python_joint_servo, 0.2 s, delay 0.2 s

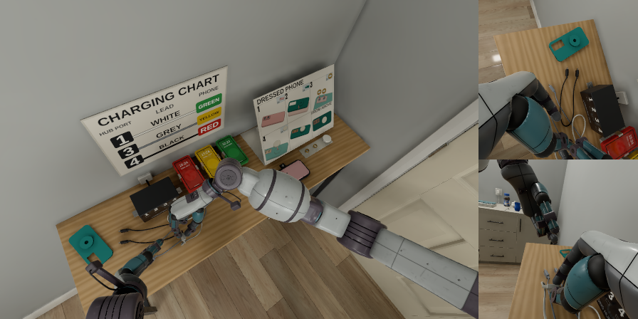R joints 56 4 -40 69 76 -68 -29, 710 212 102, -27 38 -88, 40 88 26, 0, tips 22 43 153, 25 69 155, 9 55 84. L joints 37 53 -24 108 61 -75 131, 700 305 170, 42 -77 -49, -18 -59 78, 12, tips 21 -36 153, 23 -81 155, 9 -54 93. Torso joints 549. Base. Camera 481 244 926, 36 -36 -86, -58 -81 9
right.servo_j([0.981, 0.072, -0.700, 1.204, 1.322, -1.181, -0.498])
right.gripper.move(0.000)
right.move_thumb(0.022, 0.043, 0.153)
right.move_index(0.025, 0.069, 0.155)
right.move_middle(0.009, 0.055, 0.084)
left.servo_j([0.650, 0.932, -0.416, 1.884, 1.058, -1.311, 2.278])
left.gripper.move(0.012)
left.move_thumb(0.021, -0.036, 0.153)
left.move_index(0.023, -0.081, 0.155)
left.move_middle(0.009, -0.054, 0.093)
torso.move(0.549)
base.move(0.000, 0.000, 0.000)

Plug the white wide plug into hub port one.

right.servo_j([0.874, 0.095, -0.571, 1.258, 1.422, -0.997, -0.619])
right.move_thumb(0.023, 0.051, 0.151)
right.move_index(0.026, 0.061, 0.153)
right.move_middle(0.009, 0.055, 0.079)
left.servo_j([0.650, 0.864, -0.443, 1.881, 1.061, -1.310, 2.330])
